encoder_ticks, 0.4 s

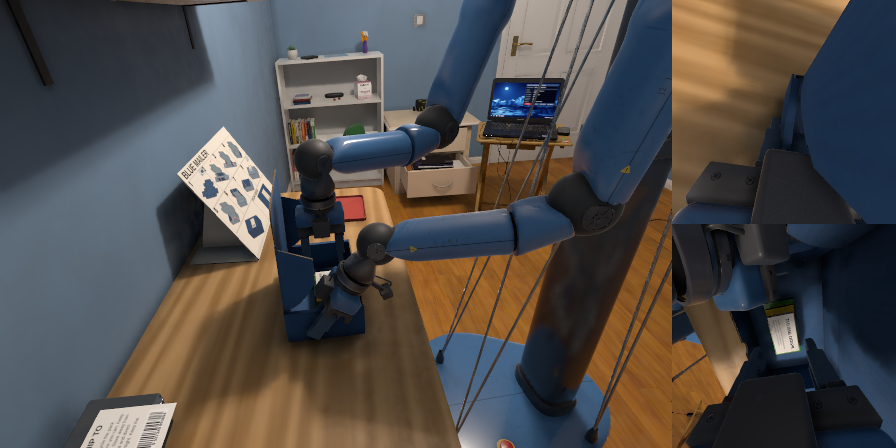R joints -25 21 77 0 -98 -62, 518 -7 112, 0 0 -100, 100 -4 0, 59. L joints -16 3 79 -10 -48 18, 555 109 29, 57 -3 -82, -5 -100 0, 13. Torso joints 750. Base. Camera 550 636 565, -9 -86 -50, -99 14 -7
1758,2289,2919,2048,938,1340,59,1865,2077,2952,1931,1497,2251,13,750,0,0,2048

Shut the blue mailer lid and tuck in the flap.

1759,2290,2908,2048,947,1340,59,1864,2101,2837,1910,1590,2276,0,787,0,0,2048
